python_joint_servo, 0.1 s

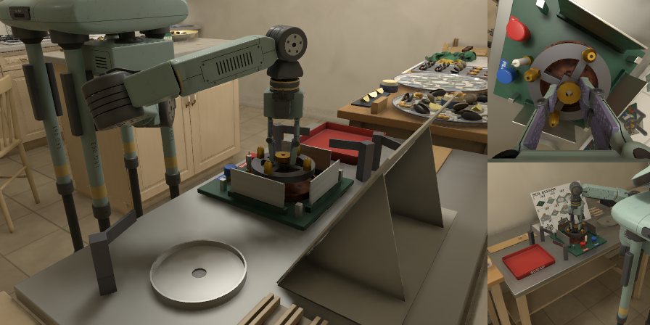R joints 53 106 -70 111 -68 102 -56, 643 45 103, 0 0 -100, 87 49 0, 35. Torso joints 554. Base. Camera 1114 -643 445, -60 70 -40, 76 64 -2
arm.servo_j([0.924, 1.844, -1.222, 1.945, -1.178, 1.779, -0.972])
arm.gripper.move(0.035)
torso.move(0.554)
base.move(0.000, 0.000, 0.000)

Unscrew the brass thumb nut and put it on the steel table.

arm.servo_j([0.924, 1.843, -1.222, 1.942, -1.179, 1.781, -1.445])
arm.gripper.move(0.026)
